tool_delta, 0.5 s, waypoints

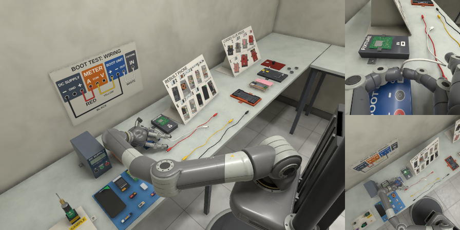R -149 848 880, 64 48 61, 69 0 -72, 1, tips 0 -16 157, 30 94 176, 0 9 159, -30 94 176. Base. Camera 1721, -4 63 77, 100 6 0

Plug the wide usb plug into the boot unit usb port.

R490499505500500500499t500515490i500499500m500475483r500500500 B500500500
